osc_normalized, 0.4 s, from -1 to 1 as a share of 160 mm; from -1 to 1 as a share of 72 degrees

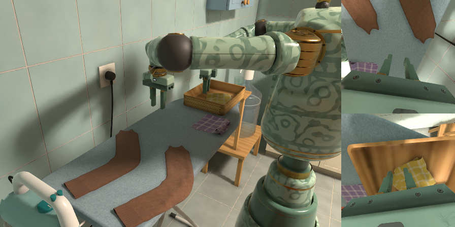R 493 -140 948, 0 0 -100, 20 -98 0, 30. L 484 265 1011, 1 -2 -100, 100 5 1, 33. Base. Camera -80 973 1416, 52 -73 -44, -81 -59 3

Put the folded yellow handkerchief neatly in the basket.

[0.003, -0.002, 0.022, -0.002, -0.001, -0.005, 0.45, 0.000, 0.000, 0.000, 0.000, 0.000, 0.000, 0.41, 0.000, 0.000, 0.000]
